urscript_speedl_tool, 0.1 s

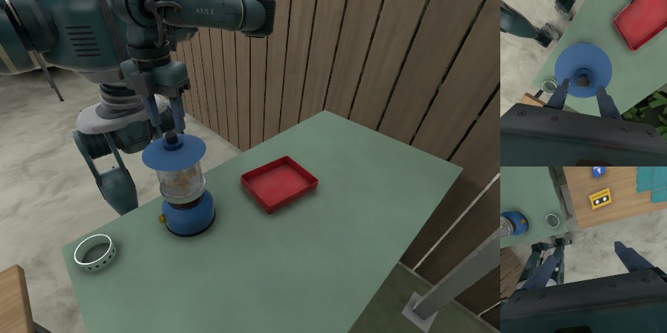R -552 116 230, 0 100 0, -76 0 -66, 110. L -171 258 446, 0 100 0, 93 0 -37, 50. Base. Camera 570, 0 65 76, 100 0 0

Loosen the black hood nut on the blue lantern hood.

speedl(in_tool([0.000, 0.000, 0.000, 0.00, 0.00, 0.00]), a=5) # right
rq_move(0) # right
speedl(in_tool([0.000, 0.001, 0.082, 0.00, 0.00, 0.00]), a=5) # left
rq_move(138) # left
set_base([0.000, 0.000, 0.00])
